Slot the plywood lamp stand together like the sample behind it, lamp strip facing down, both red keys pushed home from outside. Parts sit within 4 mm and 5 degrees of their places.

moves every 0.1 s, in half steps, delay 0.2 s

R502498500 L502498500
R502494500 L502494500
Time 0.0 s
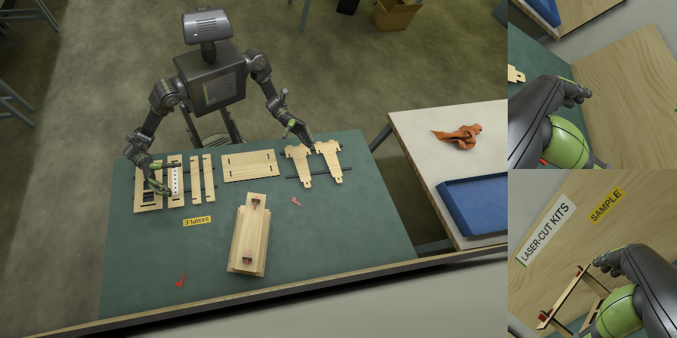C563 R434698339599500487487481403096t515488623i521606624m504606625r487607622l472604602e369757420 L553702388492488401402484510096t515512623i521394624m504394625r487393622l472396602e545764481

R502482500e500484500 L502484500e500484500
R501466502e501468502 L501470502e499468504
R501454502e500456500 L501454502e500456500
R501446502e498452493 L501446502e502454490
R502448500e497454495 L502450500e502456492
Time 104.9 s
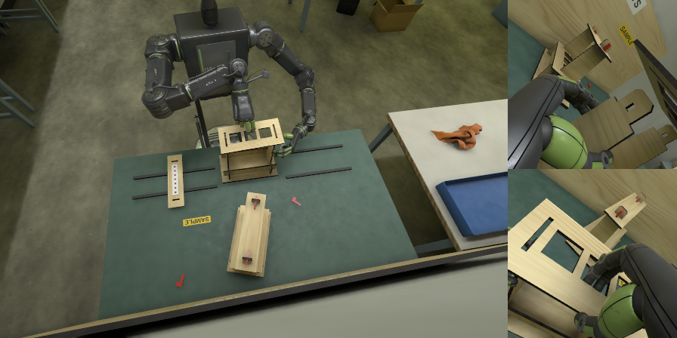C563 R503695397507600497519496402033t515522624i524570625m506570625r490543556l478542551e424657393 L530719392401501484484500599052t515486624i524419625m507418625r490457556l478458551e574719498

Re496484501
R501498502e503480505 Lt501485498i499506499
R501498502e500484502
R500500502500500502500e504494501
R500500502e506496501
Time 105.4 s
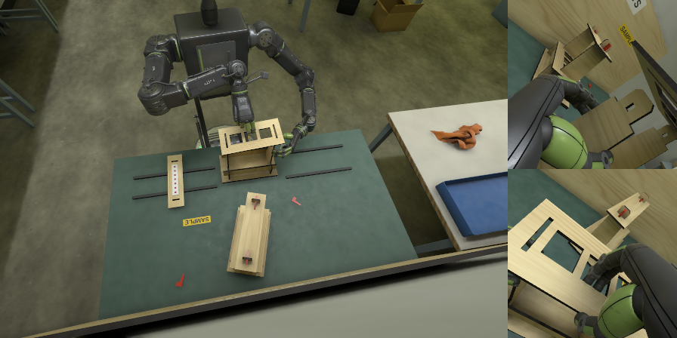C563 R503695396509600498519496402033t515522624i524570625m506570625r490543556l478542551e422653393 L530719392401501484484500599052t515486624i524419625m507418625r490457556l478458551e574720498

R498502501499500504500
R498500501
R498498501500498502500
R498500501500498502500
hold
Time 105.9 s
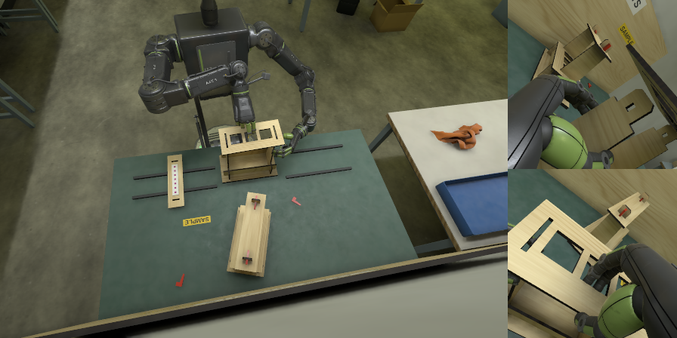C563 R503696397507600498519496402033t515522624i524570625m506570625r490543556l478542551e423652394 L530719392401500484484500599052t516486624i523419625m507418625r490457556l478458551e574720498

hold
hold
R498498501498500501500
R498500501497500503500
R500502502499500504500
R500504502499500506500
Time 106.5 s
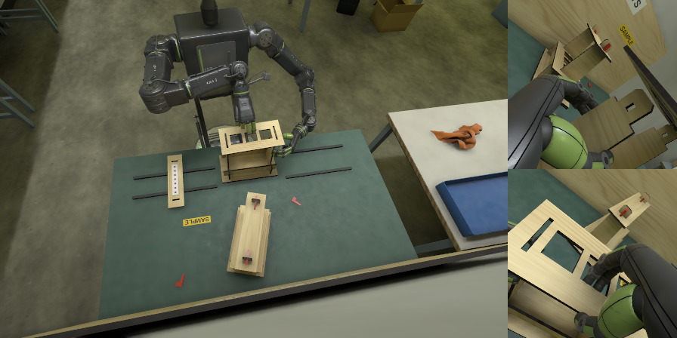C563 R503697396505600497520496402033t515522624i524570625m506570625r490543556l478542551e424652394 L530719392401501484484500599052t516486624i523419625m507418625r490457556l478458551e574720498

R499506504498500508500
R499504504499500506500
R498502501499500504500e507490504
Rt502522494e505484505
R498500501500500502500
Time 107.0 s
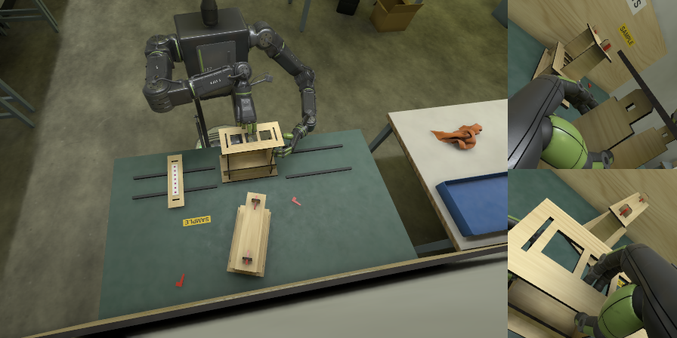C563 R503698397500600496520496402032t515522624i524570625m506570625r490543556l478542551e427652394 L530719392401501484484500599052t516486624i523419625m507418625r490457556l478458551e574720498

Re503484505 L500498502
hold
R496500501500500502500 L500498502
L500498502
L501498502
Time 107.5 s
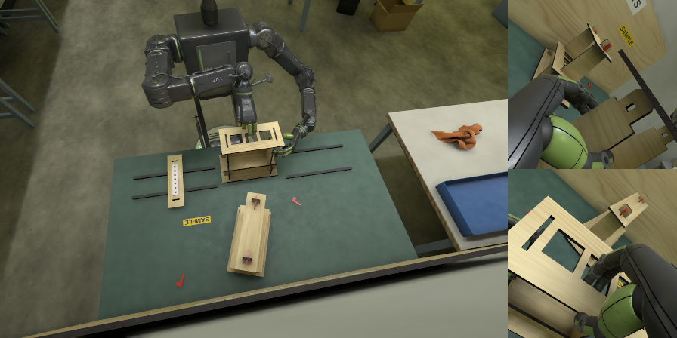C563 R503698397498600495520496402032t515522624i524570625m506569625r490543556l478542551e427648395 L530719392401501484484500599052t516486624i523419625m507418625r490457556l478458551e574720498

R498500501
R498500501
R498498501500502502500 L500498502
hold
R498496501500500500500
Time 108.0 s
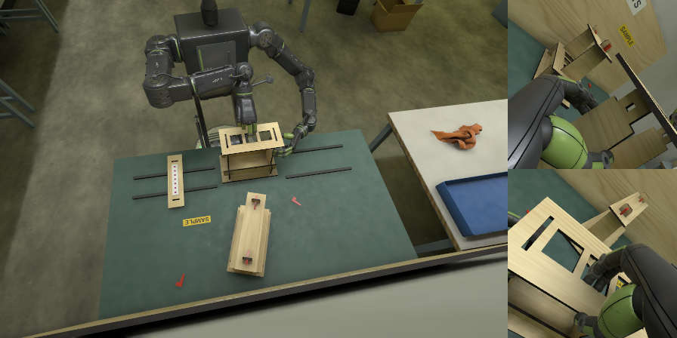C563 R503699397497600495520496402032t515522624i524570625m506569625r490543556l478542551e427648395 L530719392401501484484500599052t516486624i523419625m507418625r490457556l478458551e574720498

R496498501
R496498501
hold
Lt500489499i500505500m499507499
Lt500496500i500502500m500502500
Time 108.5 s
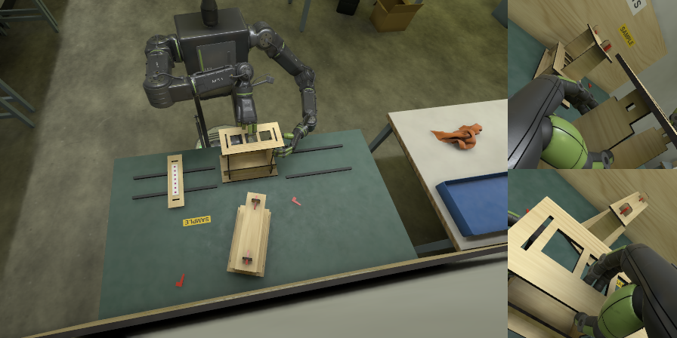C563 R503699397497600495520496402033t515522624i524570625m506569625r490543556l478542551e428648395 L531719392401501484484500599054t516487625i524419625m507418626r490457556l478458551e574720498

Lt500501500i500499500m500499500
Lt500503500i500497500m500497500
Lt500505500i500495500m500495500
Lt500510500i500491500m500491500r500502504l500502504
L498496501t500508500i500494500m500494500r500501503l500501503
Lt500504500r500502507l501502506
Lr500500504
Lr500500504l500500503
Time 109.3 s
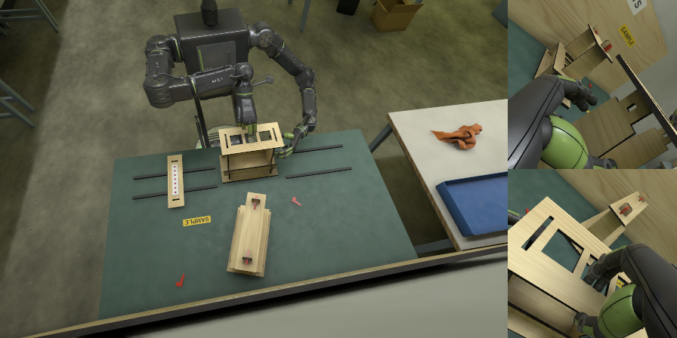C563 R503699397497600495520496402033t515522624i524570625m506569625r490543556l478542551e428648395 L531719392401501484484500599072t515497625i524410625m507409626r490458559l478460554e574720498

L500498502r500500502l500500502
L508498502r500500502
L517496504
L531496508r500501501l501500501
L541498509498500500500t500495500i500506500m500506500r500501501
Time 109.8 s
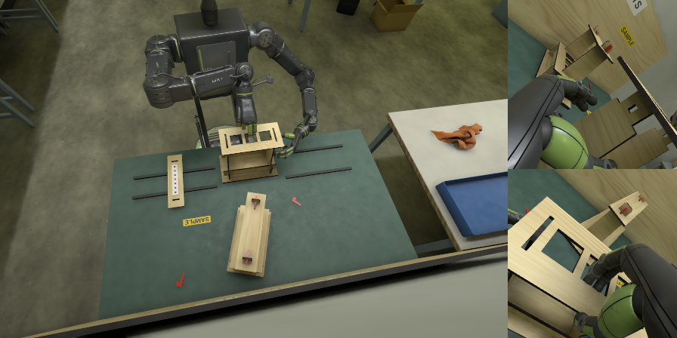C563 R503699397497600495520496402033t515522624i524570625m506569625r490543556l478542551e428648395 L532719392401501484484500599072t515497625i524410625m507409626r490459564l478461559e574720498

R498496501500500498500 L541494509492502498500t500489500i500512500m500512500r500501501
L535492509487504495500t499489500i500512500m500512500
R498498501501500496500 L523486506480506491500t499490500i500512500m500512500
L509484504472506489500t500490500i500512500m500513500
L501480504468508488500t500491500i500511500m500512500
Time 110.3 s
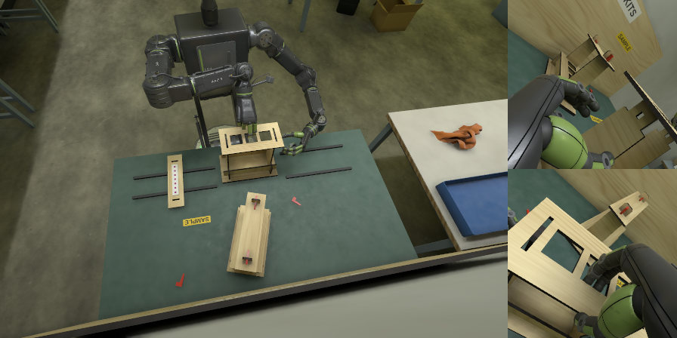C563 R503699397497600496520496402033t515522624i524570625m506569625r490543556l478542551e427648395 L542718394401502486486507599050t515487625i524422625m507421626r490460566l479461559e575719499

L499480504466508487500t500490500i500505500m500506500e489506477
L499480504466508487500t500499499m500502499
L499480504466508487500t501491498i499506499m500506498r500500499l500500499
L499480504467508485500t500497499i500502499m500503499r499500500l500500501
L499480504467508485500t501489498i499505499m499505499r500500498l500500499
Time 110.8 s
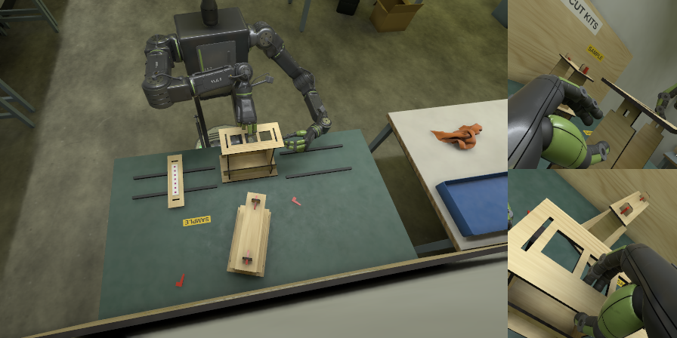C563 R503699397498600496520496402033t515522624i524570625m506569625r490543556l478542551e427648395 L544713395401511491497540592025t515475624i524434625m507435625r490460566l479461559e571722492

L499480504466508487500t500500501i500498501m500498501r500500501l500500501
L499480506466508487500t500497500i500502500m500501500r501500500l500500499
R498496501 L499480506467508485500t499504502i501498501m500497501r500500501l500500501
L499478504467508485500
L499480504466508487500
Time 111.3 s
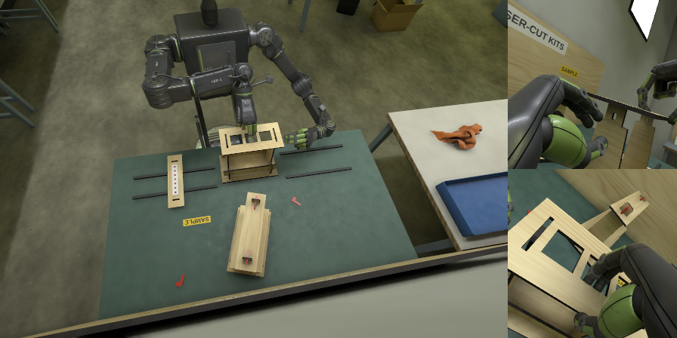C563 R503699397498600496520496402033t515522624i524570625m506569625r490543556l478542551e427648395 L544710396402521493508564576017t516469624i523437625m506437625r490460566l479461559e569722486

L499480506466508487500t500501500i500499500
L499480506466510487500
L499480506467510485500
L499480506467508485500e505484472
L499478506466508487500e505484474
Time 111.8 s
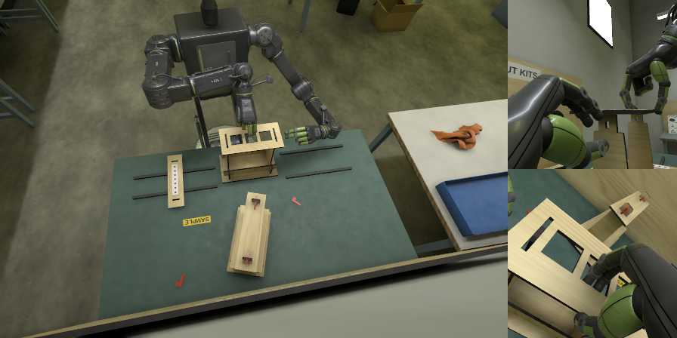C563 R503699397498600496520496402033t515522624i524570625m506569625r490543556l478542551e427648395 L545705397405531493523583552022t515472625i524435626m506435625r490460566l478461560e568721478

L499478506466508487500e503484474
L499480506466508487500
L495482505468508488500
L491484504472506489500
L483486502480504491500
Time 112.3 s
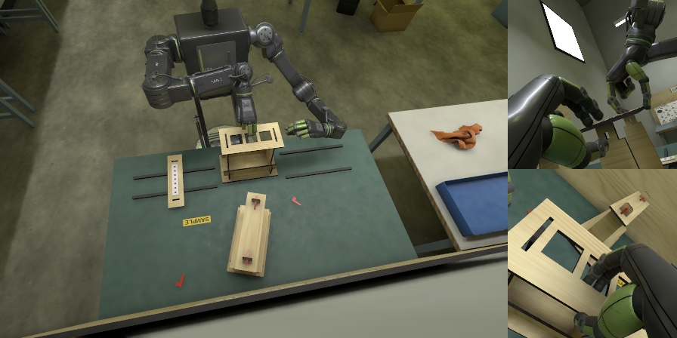C563 R503699397498600496520496402033t515522624i524570625m506569625r490543556l478542551e427648395 L546701398409540488537591519022t515472625i524435626m506435625r490460566l478461560e569717471

L479490501485504494500
L479492501
L484494500
L489498501
hold
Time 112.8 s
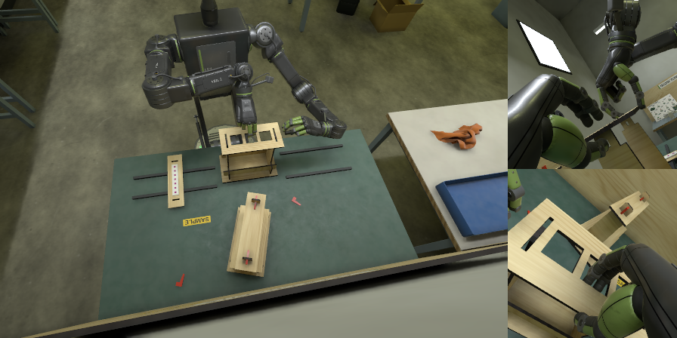C563 R503699397498600496520496402033t515522624i524570625m506569625r490543556l478542551e427648395 L542699398411543486542590507022t515472625i524435626m506435625r490460566l478461560e568716469

hold
hold
L494498500499498498500
L492500500
L485500500
L479500501498498500500
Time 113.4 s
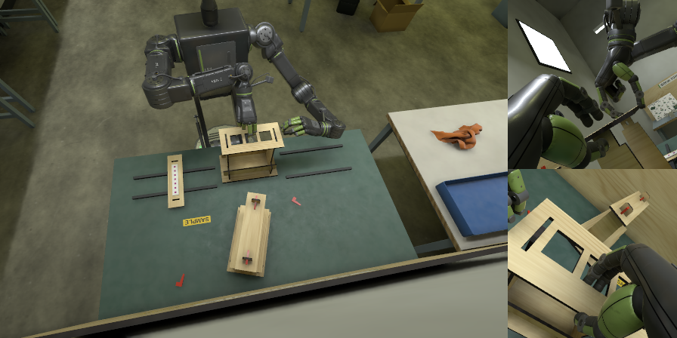C563 R503699397498600496520496402033t515522624i524570625m506569625r490543556l478542551e427648395 L541699397411543485543590508022t515472625i524435626m506435625r490460566l478461560e567717469

L475500500
L478498498t500494500i500506500m500505500
L482498499
L487498501t500494500i500506500m500505500
Lt500495500i500506500m500505500
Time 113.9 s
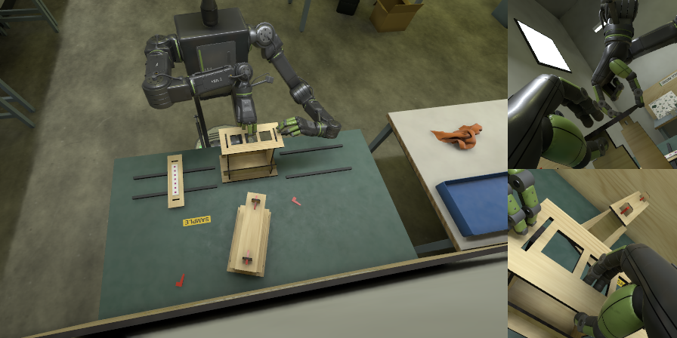C563 R503699397498600496520496402033t515522624i524570625m506569625r490543556l478542551e427648395 L536700397411543484543590507017t515469625i524438626m506437625r490460566l478461560e566719470

L496498501t500495500i500506500m500505500
Li500506500m500505500
Lt500498499i499503499m500501499
Lt501488496i498506497m500504497r500500499l501500499
Lt502479491i497510495m500508495r500500497l501500497
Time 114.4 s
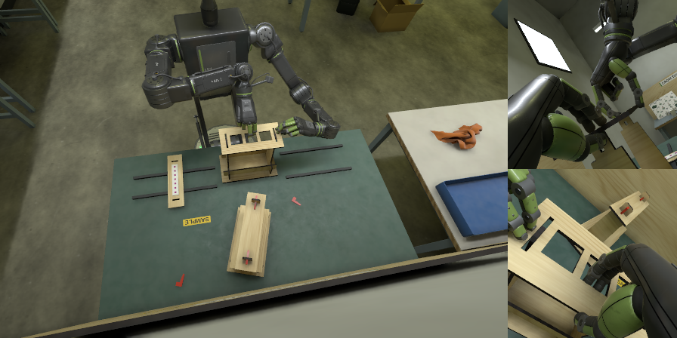C563 R503699397498600496520496402033t515522624i524570625m506569625r490543556l478542551e427648395 L536700397411543483543590507006t515465625i525444627m506444626r490460566l478461560e565719470

Lt503473488i497514494m499511495
Lm499511495r500500497l501500497
Lr500500497l501500497
hold
Rt502524493m500487495 Lr500500497l500500498
